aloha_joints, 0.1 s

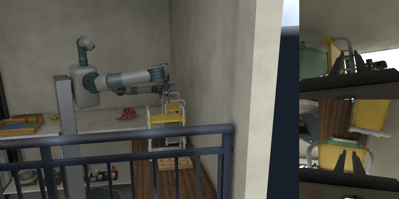R joints 103 45 -101 106 -84 85 -10, 604 -248 406, 4 -2 -100, 94 -34 5, 22. L joints 56 19 -43 45 -43 68 -2, 802 49 378, 15 -99 3, 0 3 100, 36. Torso joints 843. Base. Camera -283 -1939 972, 39 88 -27, 91 -41 -5
[0.980, 0.334, -0.749, 0.792, -0.755, 1.191, -0.038, 0.28, 1.806, 0.781, -1.767, 1.850, -1.470, 1.486, -0.168, 0.18, 0.843, 0.000, 0.000, 0.000]

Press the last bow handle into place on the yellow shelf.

[0.978, 0.351, -0.756, 0.832, -0.764, 1.174, -0.020, 0.28, 1.809, 0.785, -1.766, 1.860, -1.471, 1.487, -0.162, 0.18, 0.843, 0.000, 0.000, 0.000]
